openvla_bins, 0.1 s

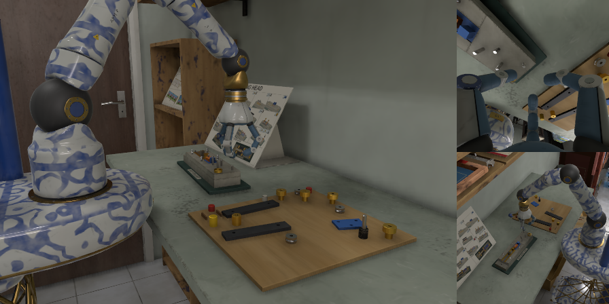R 21 11 1005, 1 98 20, 62 15 -77, 45, tips 0 -37 139, 24 14 133, -23 13 133. Base. Camera 351, -1 -97 -24

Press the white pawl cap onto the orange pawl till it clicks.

133 131 121 129 142 131 57 128 130 128 128 128 128 129 127 128 128 128 128
